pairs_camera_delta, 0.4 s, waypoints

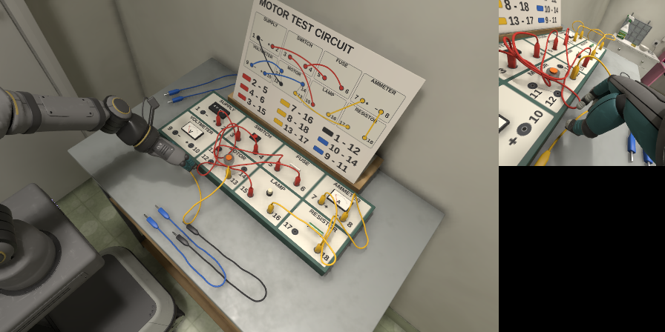R -154 -10 816, 24 27 93, 76 54 -35, 13, tips 13 21 104, 13 57 105, 5 36 62. Base. Camera 744, 4 -54 -84

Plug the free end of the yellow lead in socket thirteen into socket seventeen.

position x=-1 y=+8 z=+10 rotation rx=+1.2 ry=+1.7 rz=+0.6 grip=+1 thumb thumb_x=+0 thumb_y=+0 thumb_z=+0 index index_x=+0 index_y=+0 index_z=+1 middle middle_x=+0 middle_y=+0 middle_z=+0 | base forward=+0 left=+1 turn_left=+0.0
